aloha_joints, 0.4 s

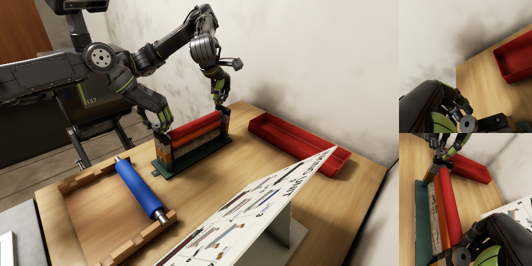R joints 110 26 -86 106 -89 65 -147, 431 36 989, 0 0 -100, 62 79 0, 25, tips 15 28 124, 21 70 125, 4 66 125, -12 64 122, -28 66 109. L joints 136 37 -128 98 105 -113 148, 437 305 991, -1 1 -100, 25 -97 -1, 24, tips 14 -29 124, 23 -69 125, 2 -68 125, -12 -64 122, -28 -65 109. Torso joints 286. Base. Camera 867 -193 1321, -59 55 -60, 67 74 3
[2.367, 0.641, -2.225, 1.704, 1.840, -1.977, 2.580, 0.25, 0.014, -0.029, 0.124, 0.023, -0.069, 0.125, 0.002, -0.068, 0.125, -0.012, -0.064, 0.122, -0.028, -0.065, 0.109, 1.917, 0.453, -1.507, 1.851, -1.551, 1.133, -2.562, 0.26, 0.015, 0.028, 0.124, 0.021, 0.070, 0.125, 0.004, 0.066, 0.125, -0.012, 0.064, 0.122, -0.028, 0.066, 0.109, 0.286, 0.000, 0.000, 0.000]

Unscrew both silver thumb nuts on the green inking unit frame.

[2.452, 0.832, -2.176, 1.981, 1.565, -1.791, 2.058, 0.35, 0.014, -0.023, 0.124, 0.021, -0.071, 0.125, 0.004, -0.071, 0.125, -0.012, -0.072, 0.122, -0.028, -0.074, 0.109, 2.067, 0.306, -1.618, 1.896, -1.724, 1.385, -1.738, 0.30, 0.016, 0.025, 0.123, 0.021, 0.070, 0.125, 0.004, 0.069, 0.125, -0.012, 0.070, 0.122, -0.028, 0.072, 0.109, 0.285, 0.000, 0.000, -0.001]
